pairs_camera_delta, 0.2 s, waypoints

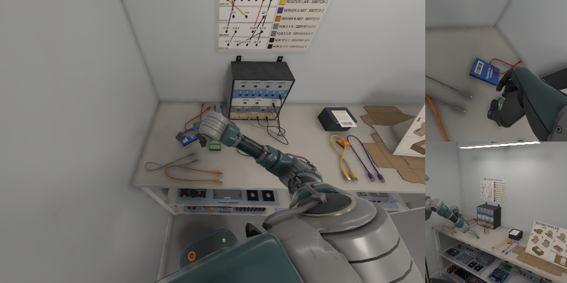R -54 -4 665, -2 59 80, -38 -75 54, 10, tips 17 29 107, 18 65 108, 6 44 74, -10 40 66, -22 40 59. Base. Camera 633, 0 -58 -82

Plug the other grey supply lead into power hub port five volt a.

position x=-18 y=+33 z=+45 rotation rx=+3.4 ry=+0.9 rz=-7.4 grip=-1 thumb thumb_x=+0 thumb_y=+0 thumb_z=+0 index index_x=-1 index_y=-1 index_z=+0 middle middle_x=+0 middle_y=+0 middle_z=+0 ring ring_x=+0 ring_y=+0 ring_z=+0 little little_x=+0 little_y=+0 little_z=-1 | base forward=+0 left=+0 turn_left=+0.0
